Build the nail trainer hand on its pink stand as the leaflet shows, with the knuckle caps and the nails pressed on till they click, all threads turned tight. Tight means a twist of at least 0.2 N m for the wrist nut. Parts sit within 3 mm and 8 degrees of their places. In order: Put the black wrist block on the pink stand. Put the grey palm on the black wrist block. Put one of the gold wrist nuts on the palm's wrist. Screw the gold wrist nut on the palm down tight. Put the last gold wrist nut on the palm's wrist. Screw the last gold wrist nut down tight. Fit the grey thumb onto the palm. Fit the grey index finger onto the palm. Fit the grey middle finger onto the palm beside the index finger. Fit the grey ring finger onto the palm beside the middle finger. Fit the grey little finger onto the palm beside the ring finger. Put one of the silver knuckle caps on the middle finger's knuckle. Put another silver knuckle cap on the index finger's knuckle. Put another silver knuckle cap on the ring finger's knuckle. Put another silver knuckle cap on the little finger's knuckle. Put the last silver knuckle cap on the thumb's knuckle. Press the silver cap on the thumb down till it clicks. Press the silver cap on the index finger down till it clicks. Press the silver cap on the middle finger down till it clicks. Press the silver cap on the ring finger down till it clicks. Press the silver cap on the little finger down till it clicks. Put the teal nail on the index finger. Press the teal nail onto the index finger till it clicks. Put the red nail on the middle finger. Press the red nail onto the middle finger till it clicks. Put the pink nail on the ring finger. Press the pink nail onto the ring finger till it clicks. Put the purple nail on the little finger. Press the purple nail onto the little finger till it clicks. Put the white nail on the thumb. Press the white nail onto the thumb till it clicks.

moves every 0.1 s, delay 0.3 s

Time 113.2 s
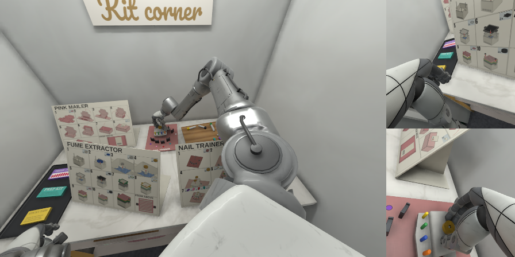C542 R445650423501600502407500538031t515527634i525574635m507574635r489543571e525545375 L400633264500600500579500439104t509510633i525388635m506387635r489387631e435647193 E447541

R501498498499497500500i500500501r500500501
R501497498t499497501i500502501m500501501
Rt500502501i500497501m500501501
Ri500495500
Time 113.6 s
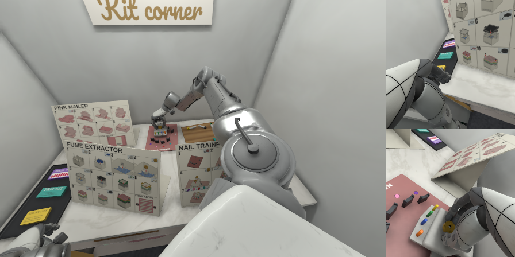C542 R446651422500600501401500488024t516533633i525573634m506572635r489543570e521553375 L401633264500600500579500439104t509510633i525388635m506387635r489387631e435647192 E447541

Rt501504500i500494500m500501500
Rt501505500i500494500
Ri500497500
Rt501504500i500500499
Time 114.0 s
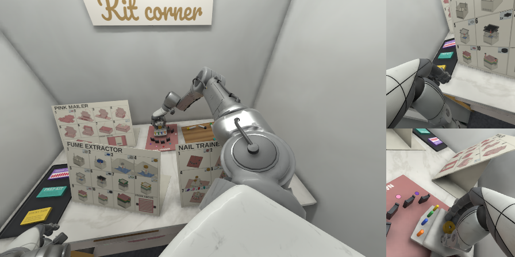C542 R446650423500600501401500487026t515530634i525572636m507574636r489543571e520553375 L400633264500600500579500439104t509510633i525388635m506387635r489387631e435647193 E447541

Rt500502499i500496499m500498499
Rt500507497i499493498m500495498r500500498
Rt501512496i499490498m500493498r500500497
R500499499500502500500t501513496r500500497e502505500
R500499499500520500500t501513497r500500497e515497502 Le499500501
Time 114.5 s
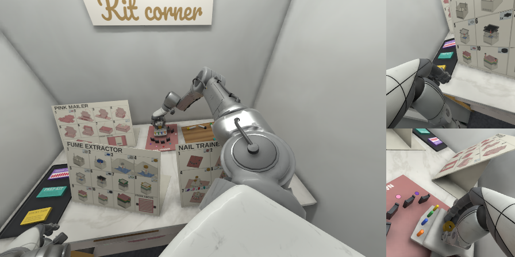C542 R446650422500600501401500487021t516534634i526569636m507574635r489543571e520553375 L400633264500600500579500439104t509510633i525388635m506387635r489387631e435647193 E447541

R500499499500541500500t500509498i499495499m500498500r500500497
R500498499501552501500t501510497i498495498m500498499r500500497
R500498498501555501500t501512496i498494498m500497499r500500497
R499498499501555501500t501513496i498492497m500496498r500501497e488483498
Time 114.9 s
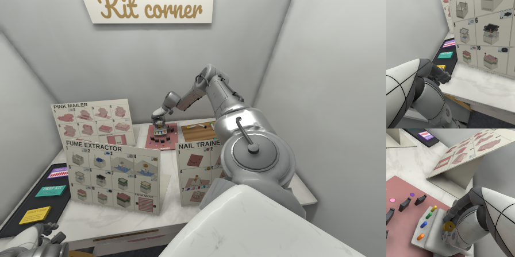C542 R446650423500600500400500507018t516535634i527567636m507571635r489544567e523552375 L401632264500600500579500439104t509510633i525388635m506387635r489387631e435648194 E447541

R499498500501555500500t501513496r500501497e485498499
R500498499500555499500t501513496m500497499
R501499499500555499500t501515495i499494498r500501498
R501499500501554499500t501514496
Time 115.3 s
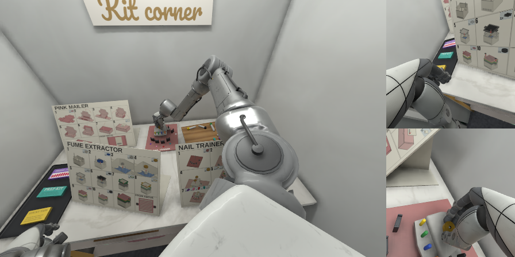C542 R445650423499600500435499576018t516534634i526567635m507571634r489544563e525543375 L400633264500600500579500439104t509510633i525388635m506387635r489387631e435647193 E447541

R501498500501554499500t501513496i498493498r500501499e454509491
R502498500500555499500t501513496r500502499
R502498500500553499500t501513496
R502499499500535498500t501514496
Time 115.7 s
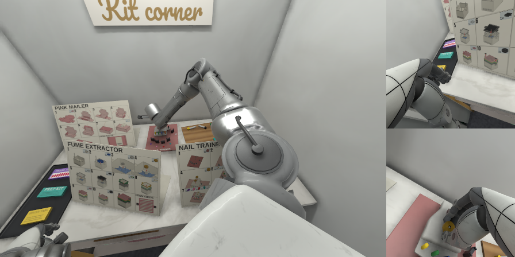C542 R445650423498600500508500600018t516535634i527567635m507571634r489545561e515546374 L401633264500600500579500439104t509510633i525388635m506387635r489387631e435647193 E447541

R502498498500514498500t501514496
R503498498t501514496
Rt501514496
Rt501511497i499494498
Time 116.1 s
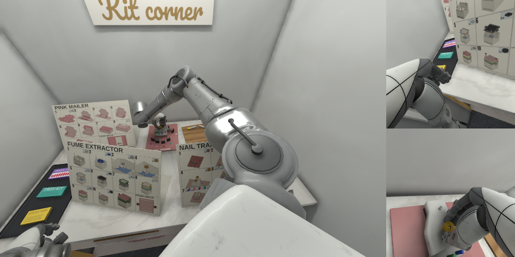C542 R445650423499600500564500577018t516534634i526567635m507570634r489547560e500551370 L401633264500600500579500439104t509510633i525388635m506387635r489387631e436647193 E447541

Rt500504499i499498499m500499500
Rt500499500i500501500m500501500
hold
Rm500501500
Rt500500499i499500500m500502500
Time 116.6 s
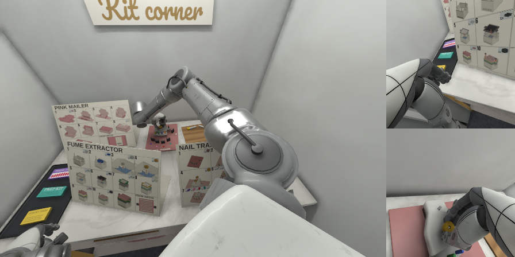C542 R445650423500600500564500576018t516534634i526567635m507570634r489547560e498551370 L401633264500600500579500439104t509510633i525388635m506387635r489387631e436647192 E447541

Rt500499500i499502500m500503500
Rt500498500i500504500m500503500
Rt500498500
Rm500499500
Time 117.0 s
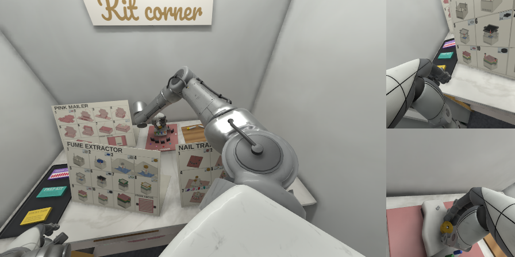C542 R445650423500600500564500577023t515531634i526569636m507572634r489547560e498551370 L401633264500600500579500439104t509510633i525388635m506387635r489387631e435647193 E447541

R500499499501498500500i500500499m500498500
R500498499501480500500t500499500i500501500r500498505e512492504
R500498499500459500500m500500501r500497507
R502498498500448500500m500501501r500497507e541484511
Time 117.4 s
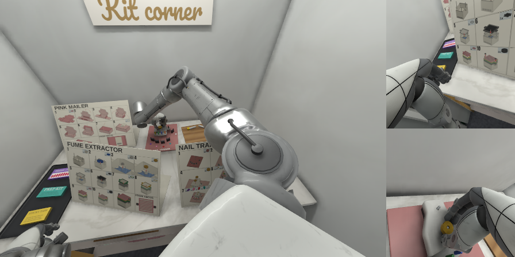C542 R445650423500600500564500577028t515529634i526573636m507574634r489547560e498552370 L401633264500600500579500439104t509510633i525388635m506387635r489387631e435647193 E447541

R503498497500445500500t500499500r500499505
R501498497499444500500i499500500m500501500r500499504
R501499498499444501500e538498506
R501499498499445501500r500500502
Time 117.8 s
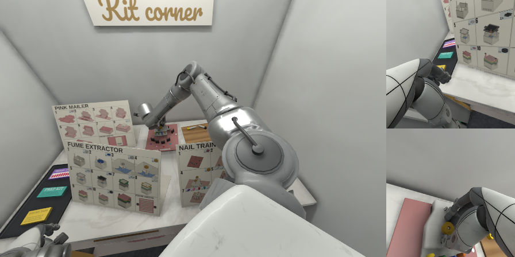C542 R445650423501600501522499598029t515528634i526574636m507573635r489544567e508547373 L401633264500600500579500439104t509510633i525388635m506387635r489387631e435647193 E447541

R502498498500445501500
R502499498499445501500
R502499499499445501500
R500498499499444501500e485517499
